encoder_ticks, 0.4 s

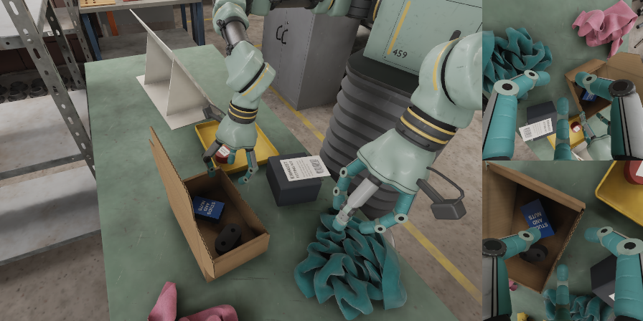R joints 95 31 -107 94 -124 85 61, 577 -172 971, 21 -4 -98, -91 36 -21, 66, tips 0 -41 147, 36 20 147, -36 20 146. L joints 102 32 -95 99 -123 91 37, 585 119 1101, 34 -11 -93, 93 -6 35, 40, tips 0 28 147, 24 -14 147, -24 -14 147. Torso joints 430. Base. Camera 882 171 1460, -50 -50 -71, -72 69 3
3129,2405,826,3113,641,3015,2748,66,0,-41,147,36,20,147,-36,20,146,3206,2415,969,3174,644,3083,2469,40,0,28,147,24,-14,147,-24,-14,147,430,0,0,2048

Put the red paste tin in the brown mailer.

3090,2592,860,3288,556,3045,3084,67,0,-41,147,36,20,147,-36,21,146,3206,2415,969,3173,643,3083,2469,40,0,27,147,25,-14,147,-24,-13,147,430,0,0,2048
